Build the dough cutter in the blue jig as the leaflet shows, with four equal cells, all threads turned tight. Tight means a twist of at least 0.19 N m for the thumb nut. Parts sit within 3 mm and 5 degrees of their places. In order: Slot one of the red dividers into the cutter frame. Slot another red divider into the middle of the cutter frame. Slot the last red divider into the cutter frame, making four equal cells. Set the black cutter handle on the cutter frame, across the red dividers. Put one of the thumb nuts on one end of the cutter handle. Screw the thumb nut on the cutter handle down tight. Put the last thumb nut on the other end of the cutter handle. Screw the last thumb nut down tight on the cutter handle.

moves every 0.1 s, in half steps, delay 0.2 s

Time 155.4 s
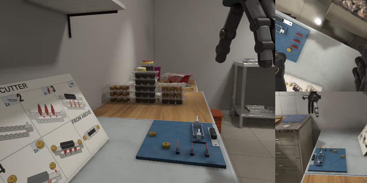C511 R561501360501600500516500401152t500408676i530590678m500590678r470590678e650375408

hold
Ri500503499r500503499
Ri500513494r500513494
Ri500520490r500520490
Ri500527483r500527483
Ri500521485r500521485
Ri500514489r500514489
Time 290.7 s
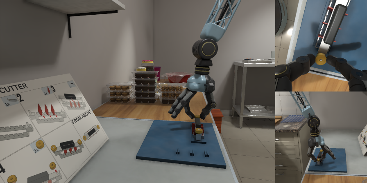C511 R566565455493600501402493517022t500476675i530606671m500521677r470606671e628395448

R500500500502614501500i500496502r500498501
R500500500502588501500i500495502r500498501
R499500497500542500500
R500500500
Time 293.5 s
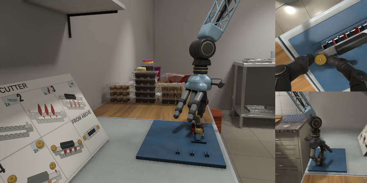C511 R566564455495600495430493429027t500473675i530620661m500524678r470621660e634400471

R502500501500514500500t500507498i500492506r500492506
R500500500500530500500t500507498i500492506m500491497r500492506
R501500498500562500500i500492505r500492505
R501500498500590500500i500492505r500492505
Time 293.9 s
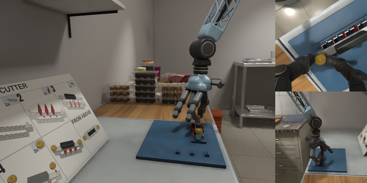C511 R566565455495600495424493436022t500475675i530615664m500520677r470615664e633399468

R501500498500604500500i500492505m500490497r500492505
R500500500500608500500i500492505r500492505e482486423
R500500500502610501500i500492505r500492505
R500500500502612501500i500491504r500492504
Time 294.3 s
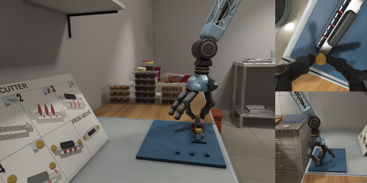C511 R566565455493600499400493497021t500476675i530605671m500520677r470606671e629395453

R499500497500614500500
R500500500500614500500
R500500500500588500500i500498501r500497501
R499500497502542501500
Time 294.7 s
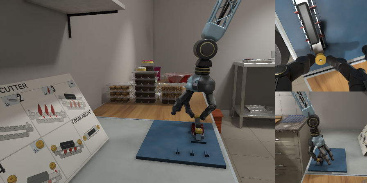C511 R567565456495600504431494573021t500476675i530595676m500520677r470597675e624395436

R500500500
hold
hold
R500500500500488500500t500503499m500495498
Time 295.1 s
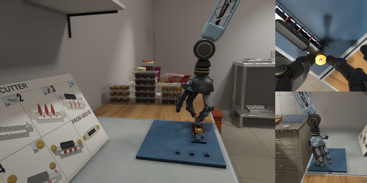C511 R567565455497600506456493589021t500476675i530594676m500520677r470594676e623395432

R500500500500470500500t500500501m500499500
R500500500500434500500t500499500m500501500
R500500500501402498500
R502500501501390498500t500499500e521500584
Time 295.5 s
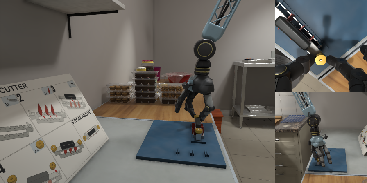C511 R566565455496600506442493581023t500475676i530594676m500522677r470594676e625395436

R501500503500392500500m500501500
R501500503498392499500t500499500
R500500500498392499500
R500500500498394499500
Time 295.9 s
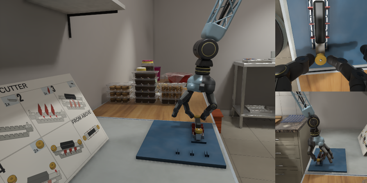C511 R566565455493600502401493514026t500474676i530594676m500523678r470594676e629395453

R499500502500396500500
R499500502500408500500
R500500500500448500500i500510495m500501500r500510495
hold
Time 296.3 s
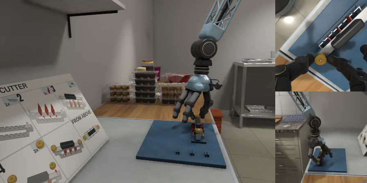C511 R566565455494600496421493439027t500473676i530594676m500523678r470594676e633399470

R501500498498500499500i500513493m500501500r500513493
R500500500i500513492m500501500r500513492
Ri500511493
Rt500502500i500516488m500498500r500516488
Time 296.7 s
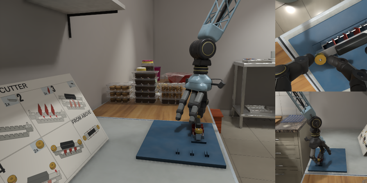C511 R566565455495600495430493429028t500473676i530606670m500524678r470607670e634400472

Rt500501500m500499500
R500500500500502500500t500503499i500506496m500495499r500506495
R500500500500506500500t500505498i500495504m500492497r500494505
R500500500500508500500t500507498m500490497
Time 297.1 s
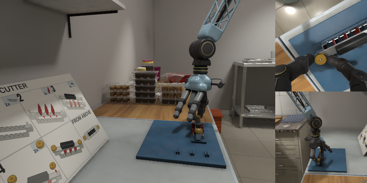C511 R566565455495600495430493429026t500473676i530623658m500523678r470623658e634400472

R500498500500514500500t500507498i500492506m500491497r500492506
R500498500500528500500i500492506r500492506
R501500498500562500500i500492505r500492505
R501500498500590500500i500492505r500492505
